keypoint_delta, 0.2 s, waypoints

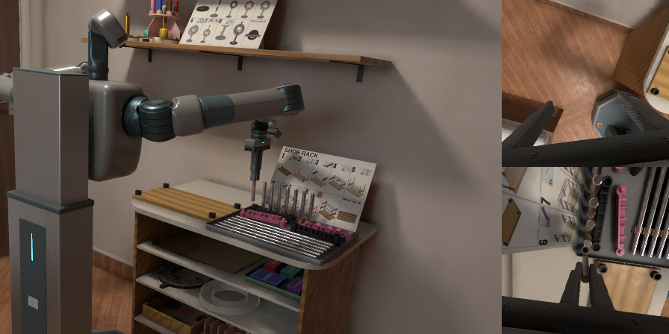R 55 455 1832, 0 100 0, -55 0 -83, 15. L -704 341 1999, 0 100 0, 99 0 -13, 128. Base. Camera 602, 2 22 98, 100 -8 0

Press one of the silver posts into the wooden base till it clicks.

R447489525492501487508501512 L499500501501500499501501499 B500500500
